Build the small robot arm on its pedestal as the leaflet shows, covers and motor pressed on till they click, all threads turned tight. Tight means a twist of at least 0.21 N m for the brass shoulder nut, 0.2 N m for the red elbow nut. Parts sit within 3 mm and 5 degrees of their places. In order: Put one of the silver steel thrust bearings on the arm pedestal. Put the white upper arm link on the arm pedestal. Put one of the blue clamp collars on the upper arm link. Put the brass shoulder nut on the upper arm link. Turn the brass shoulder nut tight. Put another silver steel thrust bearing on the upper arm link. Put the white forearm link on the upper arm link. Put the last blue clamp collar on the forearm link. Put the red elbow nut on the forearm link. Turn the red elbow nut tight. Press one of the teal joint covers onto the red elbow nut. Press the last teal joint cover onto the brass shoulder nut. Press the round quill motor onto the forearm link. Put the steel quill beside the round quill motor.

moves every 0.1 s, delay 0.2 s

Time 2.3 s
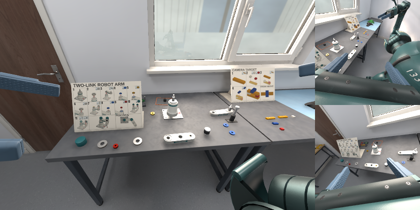C533 R579516307451548573586512550110e625562258 L461523280584540536536507407110e382565243 E474532

hold
E510505
E535518
E566533
E587544
E588544
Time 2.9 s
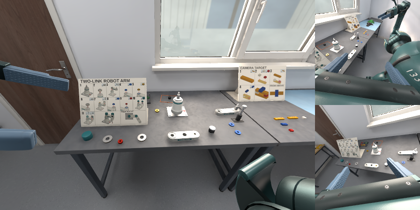C535 R585515301456548576589512543110e627561249 L466522283587540529529507404110e383565252 E479534

E566533
hold
hold
hold
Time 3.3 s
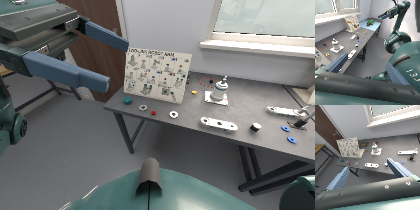C545 R605511270485548587599512511110e627557206 L487518293591540498495507400110e399561292 E498544

hold
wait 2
L500501501500500500460
L500507506500499502460
L500515513500497504461
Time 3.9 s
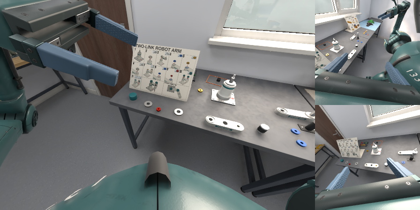C546 R606510267487548587599512508110e626557202 L489518293591540495492507401110e401560295 E500545

L500525522500494506500
L499534529500492508500
L499539533500491509500
L499541535500490509500
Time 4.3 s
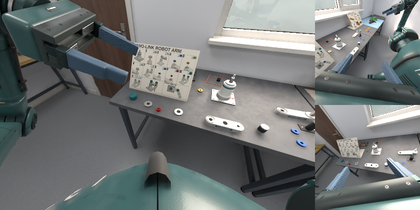C546 R606510267487548587599512508110e626557202 L489524299589545500496507400081e400562293 E500545

L499542536499489509500
L499542537498488509500
L499542537497487509500
L499542536497486508500
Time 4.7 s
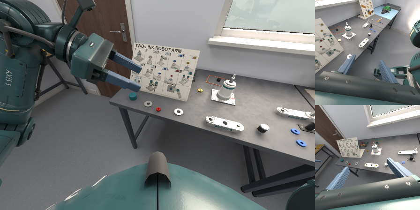C546 R606510267487548587599512508110e626557202 L488542314582557511509507401069e397567290 E500545

L498541536497486507500
L498541536497486506500
L499541536497485506500
L499541536497483506500
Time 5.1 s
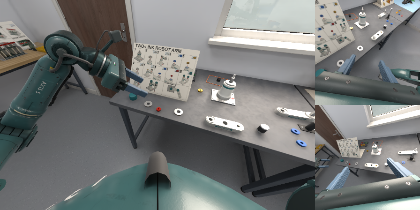C546 R606510267487548587599512508110e626557202 L488561329570567523528504404069e398570288 E500545

L499540537497483505500e514513502
L498540536496483504500
L498540535496482503500
L499539535497481502500
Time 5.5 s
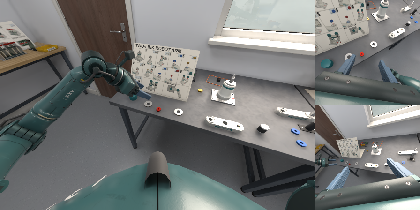C546 R606510267487548587599512508110e626557202 L487579345557574535549503413069e402575289 E500545

L499539534497481502500
L499536533497482502500
L499533530497483501500
L499529526498485500500
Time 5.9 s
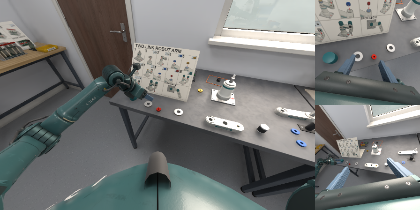C546 R606511267487548587599512508110e626557202 L486597360543579544570501429069e409580290 E500545

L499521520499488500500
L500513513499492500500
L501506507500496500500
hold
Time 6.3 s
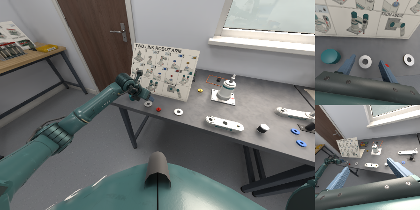C546 R606511267487548587599512508110e626557202 L485610372531581550585500447069e418583292 E500545

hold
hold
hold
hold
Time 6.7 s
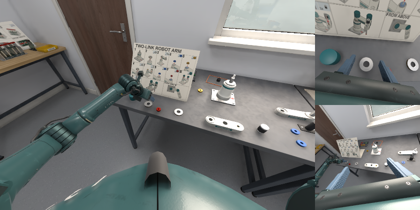C546 R606511267487548587599512508110e626557202 L486611373530581550586500449069e419583293 E500545

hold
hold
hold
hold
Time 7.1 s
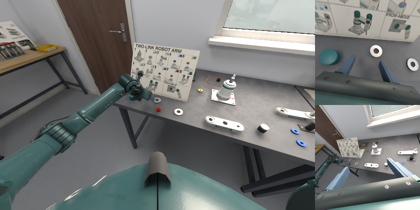C546 R606511267487548587599512508110e626557202 L485611373530581550586500449069e419583293 E500545

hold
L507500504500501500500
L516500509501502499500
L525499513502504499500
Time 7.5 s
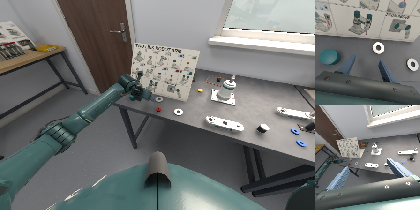C546 R606511267487548587599512508110e626557202 L486611373530581550586500449069e420583293 E500545

L529499515502505499500
L526500513501505499500
L518500509501503499500
L508499505
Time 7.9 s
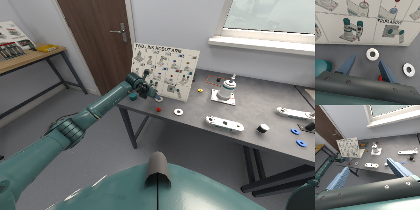C546 R606511267487548587599512508110e626557202 L496611379534579550582500443069e429580298 E500545

L502499502
hold
hold
hold
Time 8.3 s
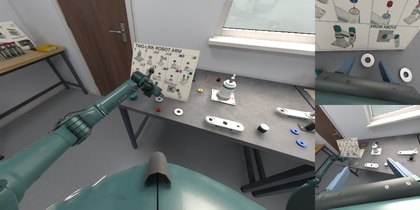C546 R606511267487548587599512508110e626557202 L500611381536579550581500442069e431580298 E500545

L500500500
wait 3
L504507503
L508514505
L509518505
L506517503
L503515501
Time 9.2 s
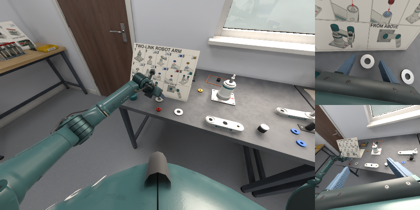C546 R606511267487548587599512508110e626557202 L501614382536579550582500442069e433580298 E500545

L501512501
L500508500
L500504500
hold
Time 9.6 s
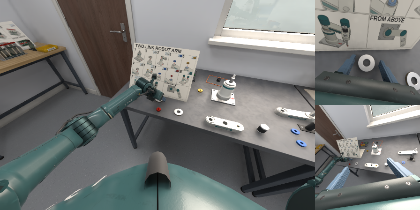C546 R606511267487548587599512508110e626557202 L503621383536579550581500442069e436581298 E500545

hold
L500500500500500500471
hold
hold
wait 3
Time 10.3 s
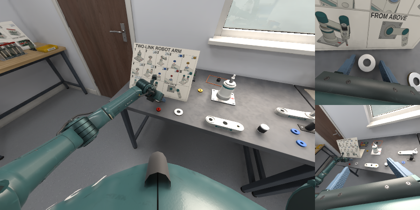C546 R606511267487548587599512508110e626557202 L503622383536579550582500442069e436582298 E500545

hold
hold
hold
hold
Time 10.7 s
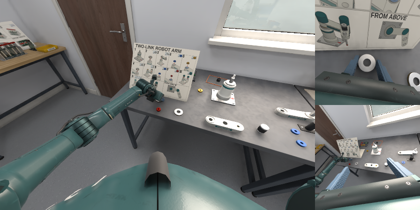C546 R606511267487548587599512508110e626557202 L503622383536579550582500442049e436582298 E500545

hold
L500498500
L500491500
L500481500
L500468500
L500457500
L500451499
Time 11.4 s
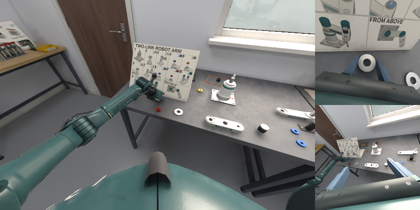C546 R606511267487548587599512508110e626557202 L503618383536579550582500442049e435580298 E500545

L500448499e500482510
L500447500
L501447500
L501451500
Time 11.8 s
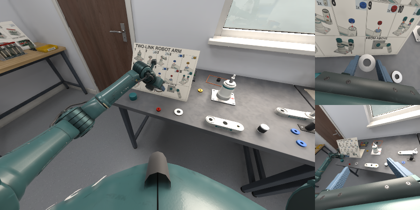C546 R606510267487548587599512508110e626557202 L503597383536579550582500442049e434573302 E500545

L500456500
L500468500
L500478500
L500489500
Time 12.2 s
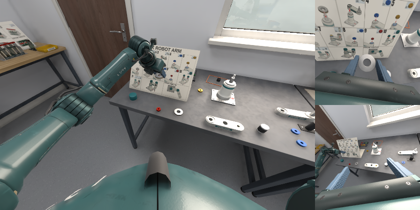C546 R606510267487548587599512508110e626557202 L503576383536579550582500442049e435563307 E500545

hold
hold
hold
hold
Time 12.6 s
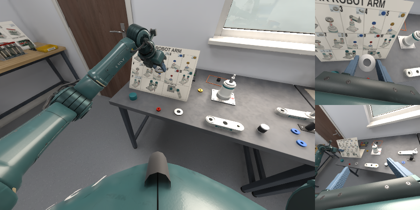C546 R606510267487548587599512508110e626557202 L503570383536579550582500442049e436559308 E500545

R500498500 L500498500
R500491500e500491500 L500492500e501493499
R500483500e499483499 L500483500e501484499
R500477500e500477499 L500476499e500478500
R500475499e502475503 L500475499e500477501
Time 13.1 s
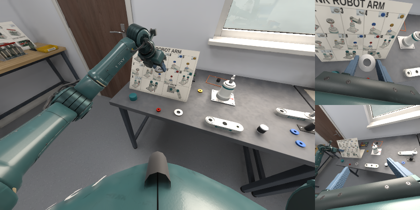C546 R606510267487548587599512508110e627557203 L503570383536579550582500442049e436560308 E500545

R500476500e502476503 L500475500e500477501
R500479500e501479501 L500478500e500479500
R500485500e498485497 L500485500e500483499
R500492500e497492496 L500492500e499490499
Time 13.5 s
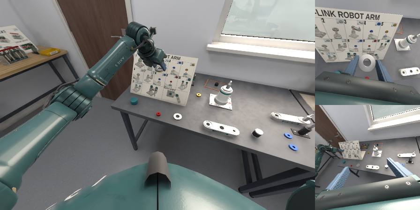C546 R606509267487548587599512508110e627556203 L503568383536579550582500442049e436560308 E500545

hold
R500500500
hold
L500499500
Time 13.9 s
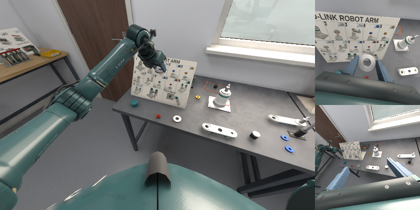C546 R606510267487548587599512508110e626557202 L503570383536579550582500442049e436559308 E500545

hold
B500499500
B501496500
B501493500
B502490499
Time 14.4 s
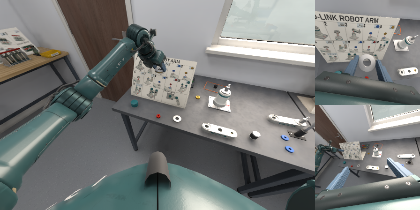C546 R606510267487548587599512508110e627556202 L503570383536579550582499442049e436559308 E500545

B502487499
B503485499
B504482499
B504479498
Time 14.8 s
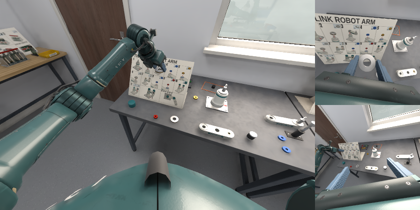C546 R606510267487548587599512508110e626556202 L503570383536579550582500442049e435559308 E500545

B504477498
B505475499
B505472499
B506470498
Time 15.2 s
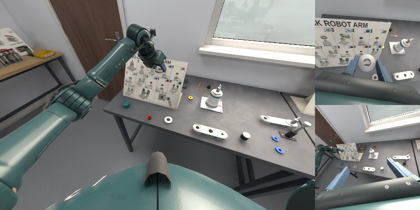C546 R606510267487548587599512508110e625556202 L503570383536579550582500442049e435559308 E500545

B506468498
B506467498
B506465498
B507464497
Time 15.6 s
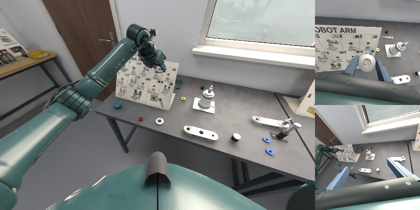C546 R606510267487548587599512508110e625556202 L503570383536579550582500442049e434559307 E500545

B507463497
B507462498
B507461498
B508460497
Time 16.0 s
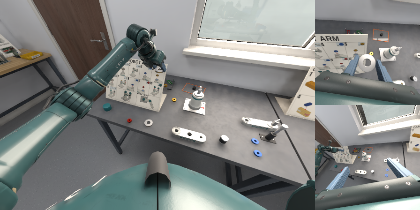C546 R606510267487548587599512508110e624556202 L503570383536579550582500442049e434559307 E500545

B508460497
B507460498
B507461498
B507462497
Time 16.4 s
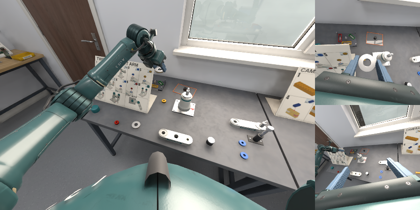C546 R606510267487548587599512508110e624556202 L503570383536579550582500442049e434559307 E500545

B507462497
B507463498
B507463498
B507465498
